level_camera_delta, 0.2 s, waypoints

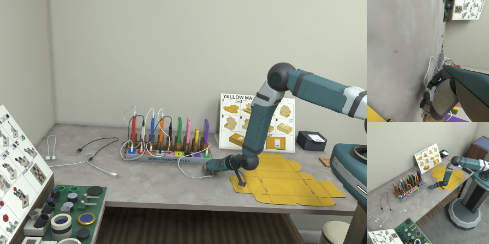R 200 698 1215, 0 65 76, -100 -4 3, 0, tips 18 37 106, 19 56 108, 7 44 63. Base. Camera 707, 4 37 93, 100 -10 0

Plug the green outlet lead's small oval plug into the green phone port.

R495486504484509502500t501503498i501496498m500500500 B500500500
